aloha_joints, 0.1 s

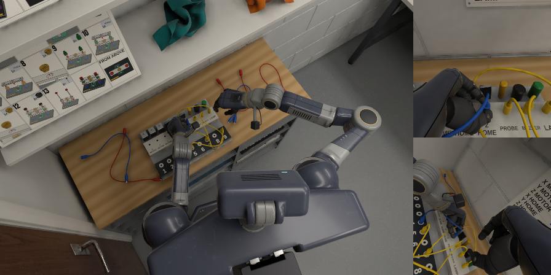R joints 58 80 -92 110 89 -41 -13, 458 -80 261, 12 21 -97, 49 84 24, 12, tips 15 28 124, 15 66 125, 6 44 75, -10 40 66, -22 39 59. L joints -29 4 10 90 -14 -46 66, 529 51 62, 30 -50 -82, -87 -50 -1, 1, tips 16 -35 124, 16 -59 125, 7 -43 67, -10 -41 60, -21 -40 54. Torso joints 639. Base. Camera -8 133 1444, 31 -10 -95, -30 -96 1
[-0.514, 0.073, 0.179, 1.577, -0.238, -0.799, 1.150, 0.02, 0.016, -0.035, 0.124, 0.016, -0.059, 0.125, 0.007, -0.043, 0.067, -0.010, -0.041, 0.060, -0.021, -0.040, 0.054, 1.021, 1.388, -1.613, 1.918, 1.556, -0.716, -0.225, 0.12, 0.015, 0.028, 0.124, 0.015, 0.066, 0.125, 0.006, 0.044, 0.075, -0.010, 0.040, 0.066, -0.022, 0.039, 0.059, 0.639, 0.000, 0.000, 0.000]

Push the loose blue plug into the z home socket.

[-0.515, 0.072, 0.178, 1.575, -0.239, -0.800, 1.150, 0.12, 0.015, -0.028, 0.124, 0.014, -0.066, 0.125, 0.007, -0.043, 0.071, -0.010, -0.040, 0.062, -0.022, -0.039, 0.057, 1.021, 1.388, -1.613, 1.919, 1.555, -0.716, -0.224, 0.12, 0.015, 0.028, 0.124, 0.015, 0.066, 0.125, 0.006, 0.044, 0.075, -0.010, 0.040, 0.066, -0.021, 0.039, 0.059, 0.639, 0.000, 0.000, 0.000]
